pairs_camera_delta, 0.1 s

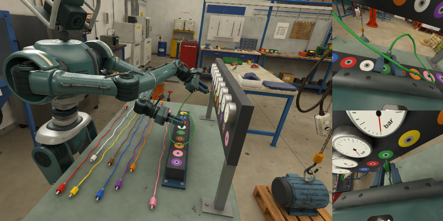R 201 -108 978, 75 42 51, -14 85 -50, 19. L 71 58 918, 93 37 1, -15 40 -90, 19. Base. Camera 562, 7 -90 -42

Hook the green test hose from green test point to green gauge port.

R: position x=+13 y=+2 z=-1 rotation rx=+0.0 ry=+0.1 rz=-0.1 grip=-19 | L: position x=-1 y=+19 z=+9 rotation rx=+0.0 ry=+0.1 rz=+0.0 grip=-19 | base forward=+0 left=+0 turn_left=+0.0
